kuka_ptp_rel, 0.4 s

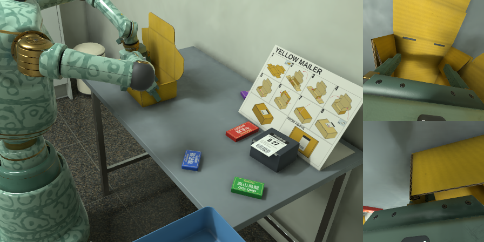R joints 92 32 -105 108 68 -82 110, 544 -111 27, 49 3 -87, -6 100 0, 9. L joints 107 21 -115 94 105 -76 10, 540 88 52, 17 0 -99, 98 6 17, 110. Torso joints 253. Base. Camera -31 -1387 864, 40 73 -56, 89 -46 3

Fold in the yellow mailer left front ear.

R: GRIP(0.3)
L: PTP_REL {A1 4.89, A2 3.49, A3 2.21, A4 1.31, A5 8.76, A6 -2.64, A7 3.44}
L: GRIP(99.6)
